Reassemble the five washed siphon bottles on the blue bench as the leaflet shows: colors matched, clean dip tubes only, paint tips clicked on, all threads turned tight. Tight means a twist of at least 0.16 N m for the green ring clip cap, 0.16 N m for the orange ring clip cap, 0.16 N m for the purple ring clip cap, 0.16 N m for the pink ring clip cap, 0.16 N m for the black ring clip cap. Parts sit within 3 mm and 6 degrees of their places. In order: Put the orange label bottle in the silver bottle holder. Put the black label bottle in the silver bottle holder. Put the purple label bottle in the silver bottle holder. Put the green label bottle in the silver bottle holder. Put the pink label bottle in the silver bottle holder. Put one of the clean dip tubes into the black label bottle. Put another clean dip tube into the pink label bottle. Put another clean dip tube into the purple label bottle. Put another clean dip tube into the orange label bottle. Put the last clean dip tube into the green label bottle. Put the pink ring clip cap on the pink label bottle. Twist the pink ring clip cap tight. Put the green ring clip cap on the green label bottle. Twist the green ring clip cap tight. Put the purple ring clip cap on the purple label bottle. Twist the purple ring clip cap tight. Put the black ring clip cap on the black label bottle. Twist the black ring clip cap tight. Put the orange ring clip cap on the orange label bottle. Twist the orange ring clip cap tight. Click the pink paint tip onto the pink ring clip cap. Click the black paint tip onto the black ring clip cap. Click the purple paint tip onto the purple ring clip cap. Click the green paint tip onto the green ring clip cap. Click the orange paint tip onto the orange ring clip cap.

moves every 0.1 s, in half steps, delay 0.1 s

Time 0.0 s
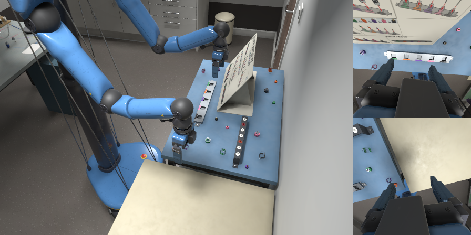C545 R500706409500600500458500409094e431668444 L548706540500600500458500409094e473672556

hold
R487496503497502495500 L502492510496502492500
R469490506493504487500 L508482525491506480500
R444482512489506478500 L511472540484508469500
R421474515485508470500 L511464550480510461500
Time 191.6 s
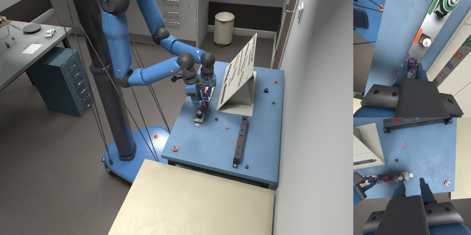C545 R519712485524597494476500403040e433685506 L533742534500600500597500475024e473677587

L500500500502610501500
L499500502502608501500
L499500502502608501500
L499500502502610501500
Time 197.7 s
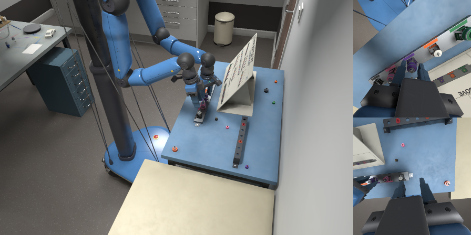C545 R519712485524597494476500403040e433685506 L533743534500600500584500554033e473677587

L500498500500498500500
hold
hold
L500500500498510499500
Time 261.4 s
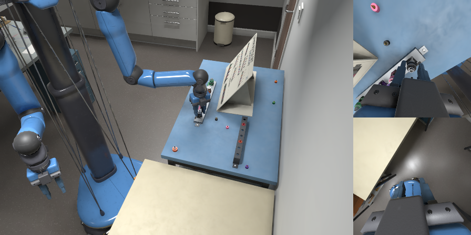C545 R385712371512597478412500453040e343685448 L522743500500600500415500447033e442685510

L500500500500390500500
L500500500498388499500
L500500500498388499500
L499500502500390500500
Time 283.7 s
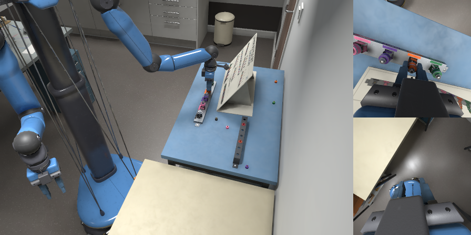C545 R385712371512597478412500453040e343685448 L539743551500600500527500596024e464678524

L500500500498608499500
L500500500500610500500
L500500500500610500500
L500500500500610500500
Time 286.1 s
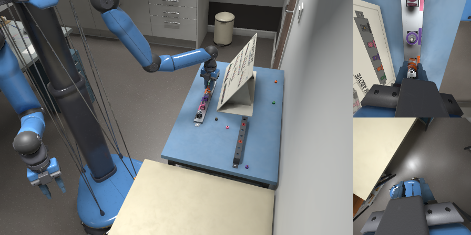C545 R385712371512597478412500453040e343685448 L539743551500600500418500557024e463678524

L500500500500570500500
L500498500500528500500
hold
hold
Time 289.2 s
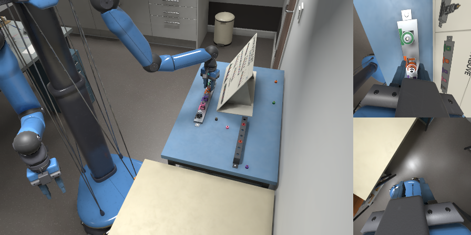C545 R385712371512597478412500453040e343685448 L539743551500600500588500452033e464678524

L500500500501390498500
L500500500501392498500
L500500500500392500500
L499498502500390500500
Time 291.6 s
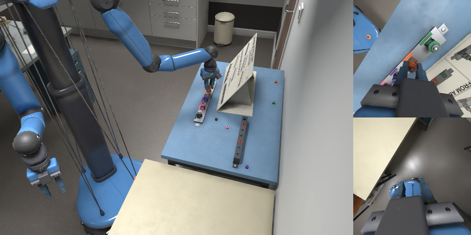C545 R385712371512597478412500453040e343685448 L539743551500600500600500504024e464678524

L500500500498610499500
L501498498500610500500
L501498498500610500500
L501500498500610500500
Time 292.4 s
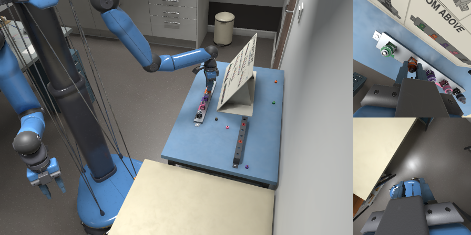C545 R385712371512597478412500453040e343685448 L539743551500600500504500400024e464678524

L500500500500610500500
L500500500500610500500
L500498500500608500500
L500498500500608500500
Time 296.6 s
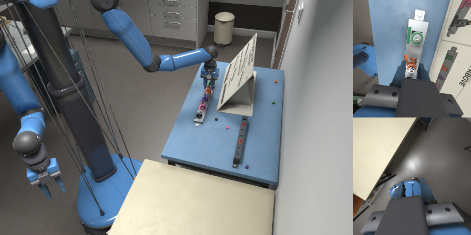C545 R385712371512597478412500453040e343685448 L539743551500600500597500476033e464678524

L500500500500392500467
L500500500500428500500
L500500500500472500500
hold
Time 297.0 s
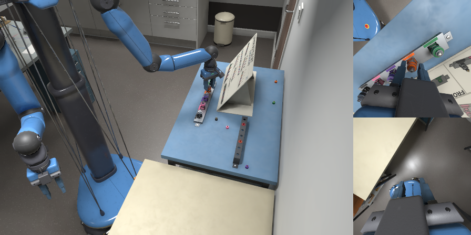C545 R385712371512597478412500453040e343685448 L539743551500600500588500548033e464677524

hold
hold
L500498500500504500500
L500498500500538500500
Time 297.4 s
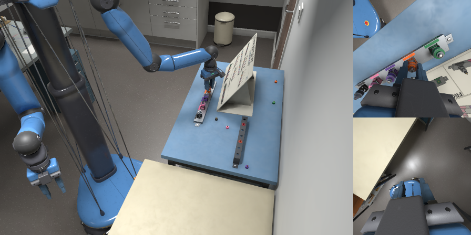C545 R385712371512597478412500453040e343685448 L539743551500600500587500549024e464677524

L500500500500580500500
L500500500500602500500
L500500500500606500500
L500500500500606500500
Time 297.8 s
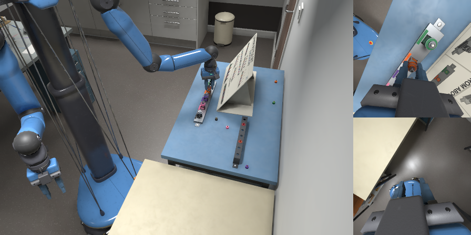C545 R385712371512597478412500453040e343685448 L539743551500600500600500490024e464678524

L500500500500606500500
L500500500500606500500
L500500500500606500500
L500500500500608500500
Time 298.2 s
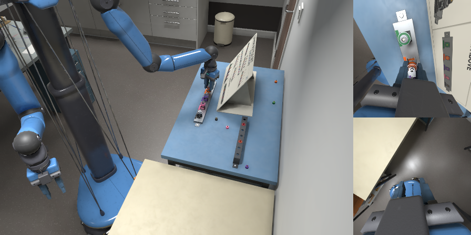C545 R385712371512597478412500453040e343685448 L539743551500600500569500427024e464678524

L500500500500608500500
L500498500500606500500
L501498498500602500500
L501500498499570502500
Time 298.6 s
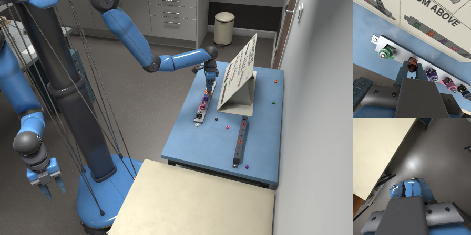C545 R385712371512597478412500453040e343685448 L539743551500600500494500400024e463678524

L501500498498528499500
hold
hold
L500500500500536500500
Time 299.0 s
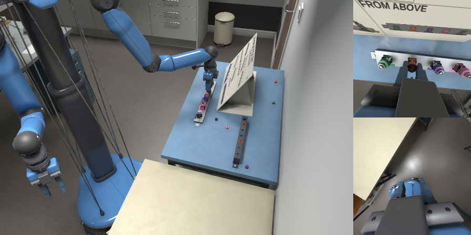C545 R385712371512597478412500453040e343685448 L539743551500600500463500407024e463678524

L500500500499572502500
L501500498499582502500
L501500498500584500500
L501500498498586499500
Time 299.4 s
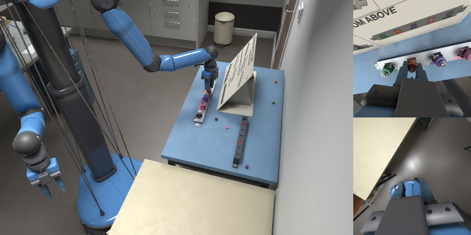C545 R385712371512597478412500453040e343685448 L539743551499600500428500431024e464677524

L500500500500496500500
hold
hold
hold
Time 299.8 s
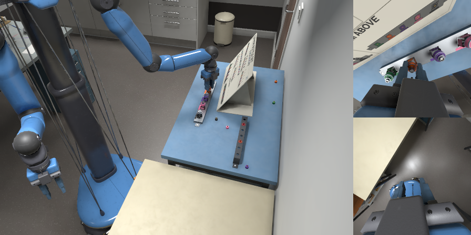C545 R385712370512597478412500453040e343685448 L539743551500600500418500443024e464677524

hold
L500500500500534500500
L500500500500568500500
L500500500500578500500
L500500500500576500500
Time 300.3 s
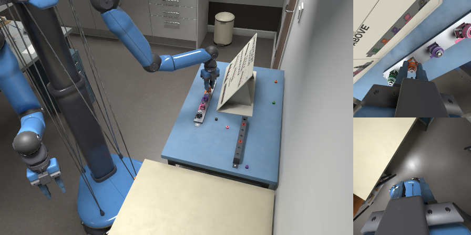C545 R385712370512597478412500453040e343685448 L539743551500600500407500464025e464677524

L500500500500548500500
L500500500500518500500
hold
hold
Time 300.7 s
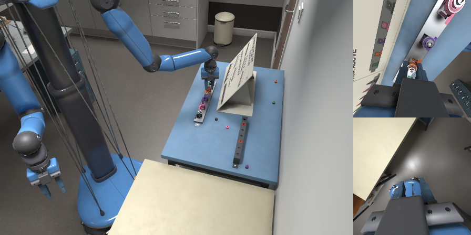C545 R385712371512597478412500453040e343685448 L539743551500600500400500499024e464678524

L500500500500502500510
L500500500500502500509
hold
hold
hold
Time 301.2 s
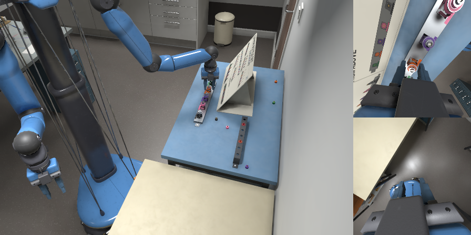C545 R385712371512597478412500453040e343685448 L539743551500600500400500500034e464678524

hold
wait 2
L499478502500500500507
L498460499500498500500
L497458487500494500500
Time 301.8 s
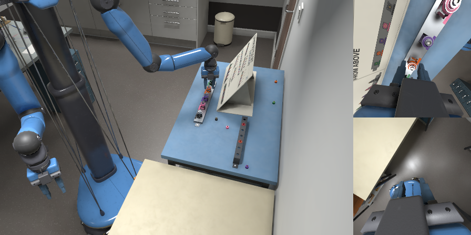C545 R385712371512597478412500453040e343685448 L539739551500600500400500500035e463678524

L493464471500488500500
L486478445500474500500
L480492420500462500500
L477502407500456500500
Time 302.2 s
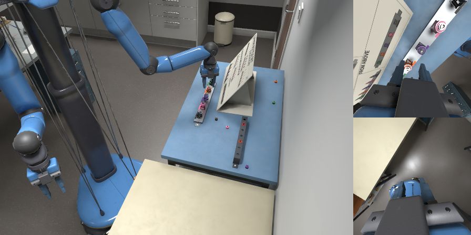C545 R385712371512597478412500453040e343685448 L537734542500600501401500485040e460679521

L480504404499454502500
L491506403499452502500
L507506403498450499500
L523506405498450499500
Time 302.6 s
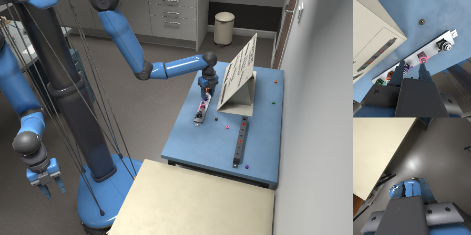C545 R385712370512597478412500453040e343685448 L534735520500600501413500451040e455682514

L536506408500450500500
L546504414499450502500
L554504418497452500500
L560506420498454499500
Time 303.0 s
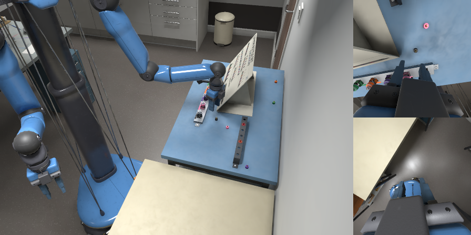C545 R385712371512597478412500453040e343685448 L542736500499600500437500422040e461679509

L559510424498456499500
L552520436498462499500
L540530450498470499500
L523532472498482499500
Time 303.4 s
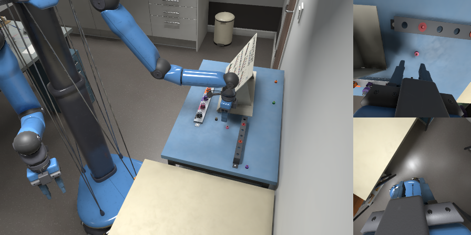C545 R385712370512597478412500453040e343685448 L554740485499600500464500407040e476672502

L509530489
L504518498501498498500
hold
L499498502
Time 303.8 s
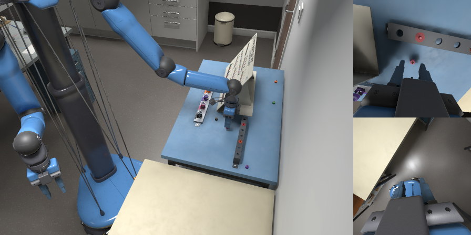C545 R385712371512597478412500453040e343685448 L557745482500600500470500405040e481668499

hold
hold
hold
hold
L500518500
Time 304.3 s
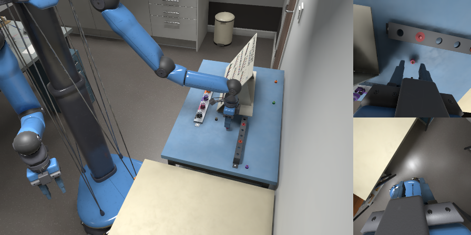C545 R385712370512597478412500453040e343685448 L557745482500600500470500405040e481668500

L500534497
L500534497497500500500
L501526498
L500514500
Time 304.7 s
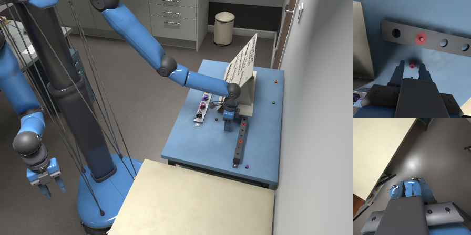C545 R385712370512597478412500453040e343685448 L557752482500600499470499405040e483667499

hold
hold
L500500500500500500460
L500500500
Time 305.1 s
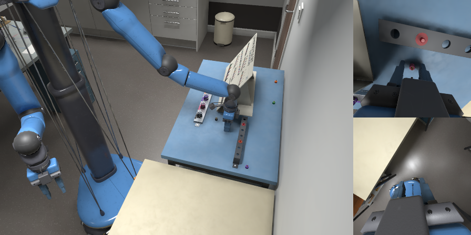C545 R385712371512597478412500453040e343685448 L557753482500600499470499405040e484666499

hold
hold
hold
hold
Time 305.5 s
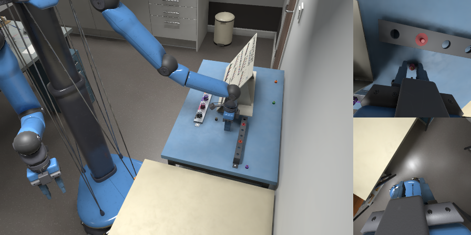C545 R385712370512597478412500453040e343685448 L557753482500600499470499405020e484666499

hold
hold
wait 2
L494480508501500498500
L486462517501500496500
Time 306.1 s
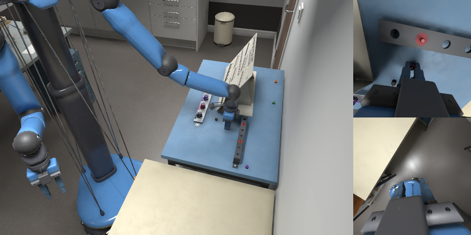C545 R385712370512597478412500453040e343685448 L557752482500600499470499405014e482667499

L471460536496500492500
L456464554496500489500
L444464566496500486500
L439464572494500485500
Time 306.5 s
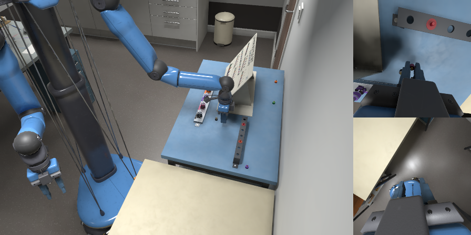C545 R385712370511597478412500453040e343685448 L551745489506600498470500405014e469676504

L437468575494500485500
L438468576497500485500
L442470572497500485500
L448476564496500486500
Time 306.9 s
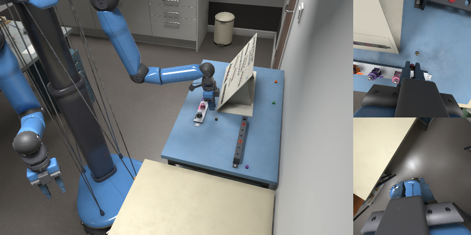C545 R385712371512597478412500453040e343685448 L537737505518598494470500405014e447684511

L460486550498500490500
L472498534499500494500
L485504519500500497500
hold
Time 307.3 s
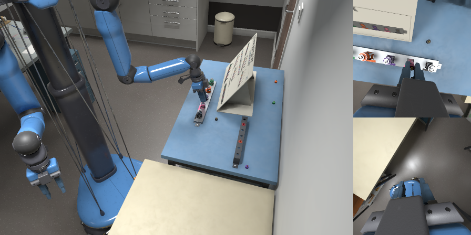C545 R384712371512597478412500453040e343685448 L528734516526596491469500405014e434685512

hold
hold
hold
hold
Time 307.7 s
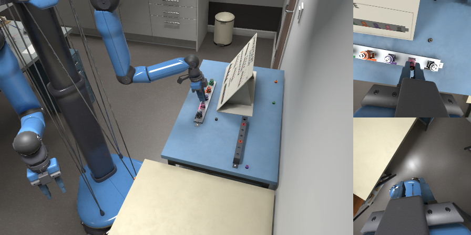C545 R385712370512597478412500453040e343685448 L527734517526596492469500405014e433685512

hold
L499508502
L497516500
L498514499
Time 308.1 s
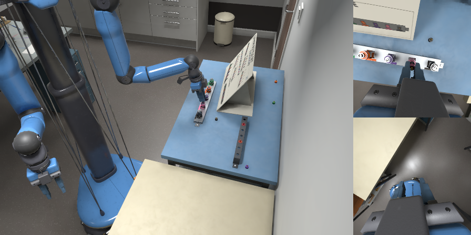C545 R385712371512597478412500453040e343685448 L527736517526596491469500405014e433685512

L500508500
L503504500
L504502498
L504502498504500514500
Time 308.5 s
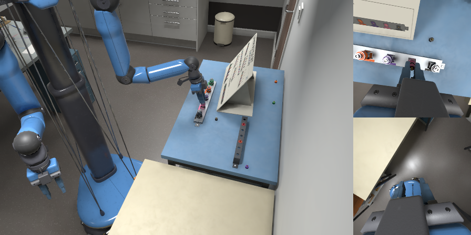C545 R385712371512597478412500453040e343685448 L528737517526596492469500405014e433685512

L501502498510500529500
L501502498511500534500
L500502500509500533500
L500500500506500521500
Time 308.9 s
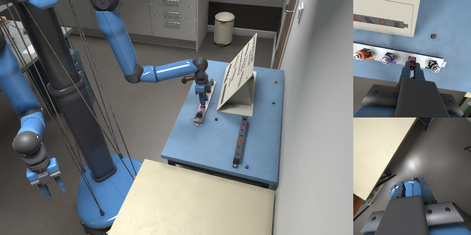C545 R385712371512597478412500453040e343685448 L528738517506600498469500405014e443684513

hold
hold
hold
hold
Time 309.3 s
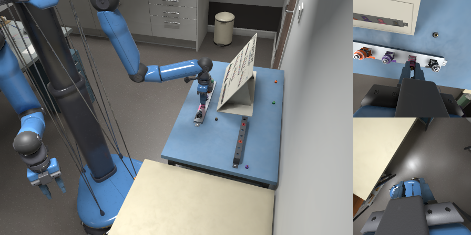C545 R385712371512597478412500453040e343685448 L528738517500600500469500405014e448683513

L500506500
L500512500
L500514500
L500520500
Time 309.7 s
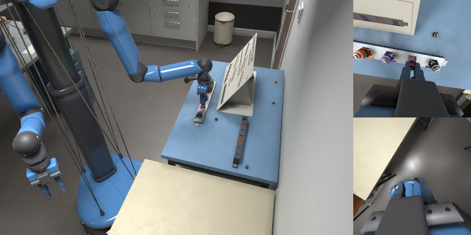C545 R384712370512597478412500453040e343685448 L528738517500600500469500405014e448683513

hold
hold
hold
L500510500
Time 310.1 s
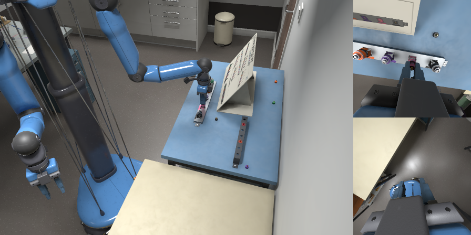C545 R384712370512597478412500453040e343685448 L528739517501600500469500405014e448683513

L500504500499500502510
L500502500
hold
hold
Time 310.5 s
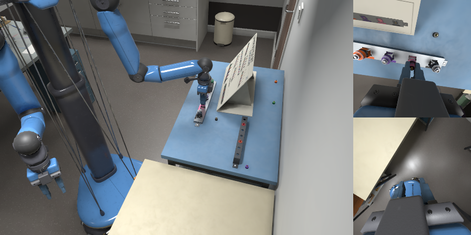C545 R385712371512597478412500453040e343685448 L528739517500600499469500405014e448684513

hold
hold
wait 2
L499478502500500500516
L500460500500498500500
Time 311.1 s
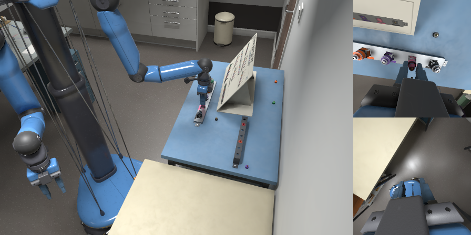C545 R385712370512597478412500453040e343685448 L528739517500600499469499405024e448683513

L508464491500488500500
L518478478502476501500
L531494466502460501500
L541510453500446500500
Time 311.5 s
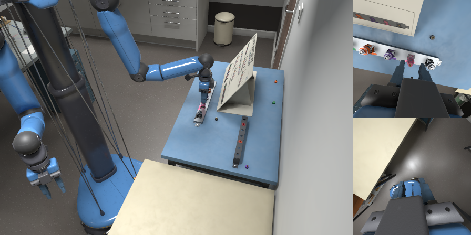C545 R384712371512597478412500453040e343685448 L530732515500600500479500402040e450683512

L544518448500440500500
L546524447500438500500
L541534453498444499500
L531542461498454499500
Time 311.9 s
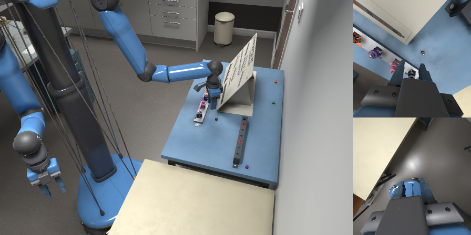C545 R385712370512597478412500453040e343685448 L539736504499600500523500403040e460680509

L520540475498470499500
L509534489500486497500
L503520497
L500506500500500500500
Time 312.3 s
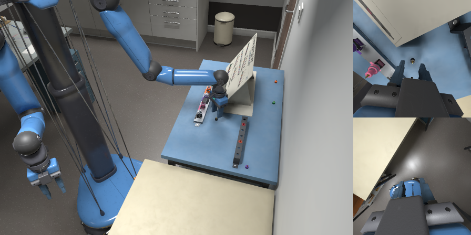C545 R385712370512597478412500453040e343685448 L544745498500600500546500411040e465678507

hold
hold
hold
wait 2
L498516499
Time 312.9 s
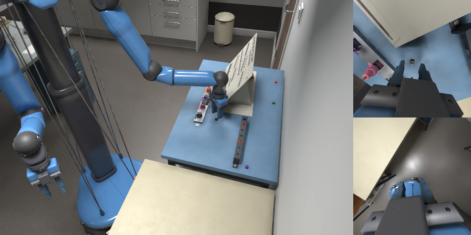C545 R385712370512597478412500453040e343685448 L544745498500600500546500411040e465678507

L497532497
L498534499
L500528500
L500516500
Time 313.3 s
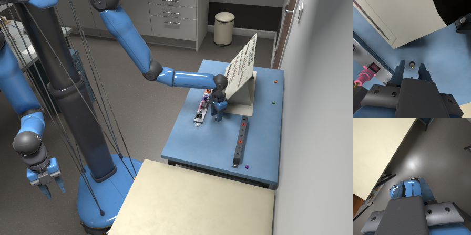C545 R385712371512597478412500453040e343685448 L544751497500600500545500411040e466677507

hold
hold
L500498500500500500460
hold
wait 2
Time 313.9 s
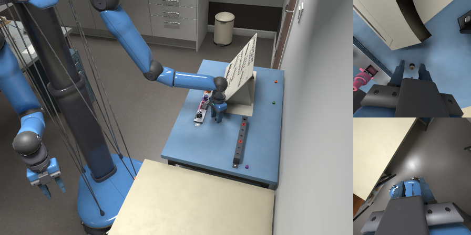C545 R385712370512597478412500453040e343685448 L544753497500600500546500411040e467677507

hold
hold
hold
hold
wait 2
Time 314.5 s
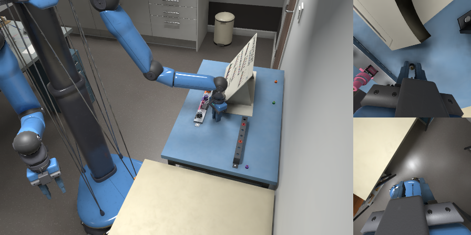C545 R385712371512597478412500453040e343685448 L544753497500600500546500411014e467677507

hold
hold
L493478502500506497500
L482458503502516494500
L464450507504534488500
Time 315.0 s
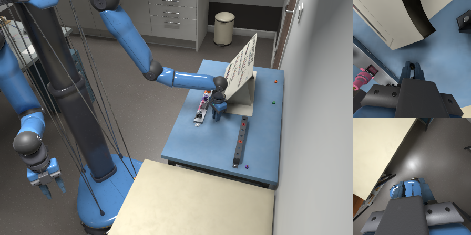C545 R385712370511597478412500453040e343685448 L543749498502600500542499409014e462679507

L447450508505552484500
L438452509505560481500
L438456509502560478500
L444464506501556480500
